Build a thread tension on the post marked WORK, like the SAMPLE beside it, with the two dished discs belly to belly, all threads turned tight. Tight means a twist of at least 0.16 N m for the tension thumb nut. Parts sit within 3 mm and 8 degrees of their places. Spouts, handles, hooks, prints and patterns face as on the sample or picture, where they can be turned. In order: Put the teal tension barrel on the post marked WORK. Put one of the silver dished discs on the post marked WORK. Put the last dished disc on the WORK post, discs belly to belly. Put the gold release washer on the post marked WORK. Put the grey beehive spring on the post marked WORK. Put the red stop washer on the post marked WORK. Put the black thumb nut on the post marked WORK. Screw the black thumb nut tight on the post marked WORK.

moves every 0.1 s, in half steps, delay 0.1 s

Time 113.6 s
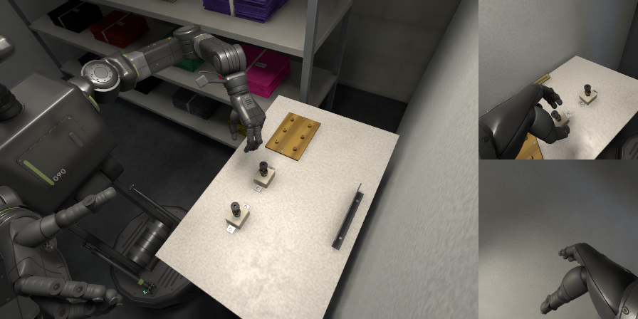C554 R456571278597490523522496403096t515488623i521606624m504606625r487607622l472604602e382644255 L485652378476594476432501573044t515483625i523424625m506424625r490460566l479461560e444628473

hold
hold
hold
hold
hold
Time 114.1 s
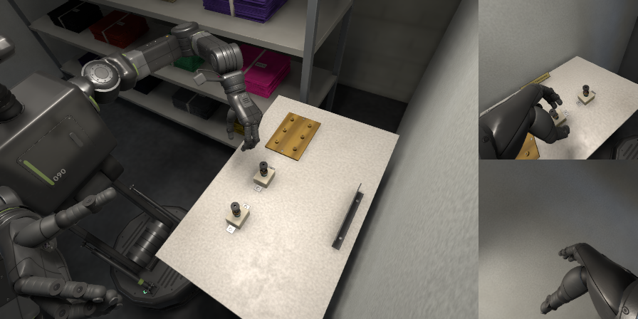C554 R456571278597490523522496403096t515488623i521606624m504606625r487607622l472604602e382644255 L485652378475594476431500572044t515483625i523424625m506424625r490460566l479461560e444628473

hold
L498498499
hold
hold
hold
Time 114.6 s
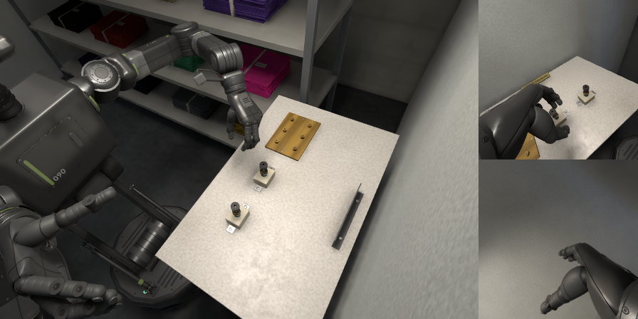C554 R456571278597490523522496403096t515488623i521606624m504606625r487607622l472604602e382644255 L485652378475594476431500572044t515483625i523424625m506424625r490460566l479461560e444628473

hold
hold
hold
hold
hold
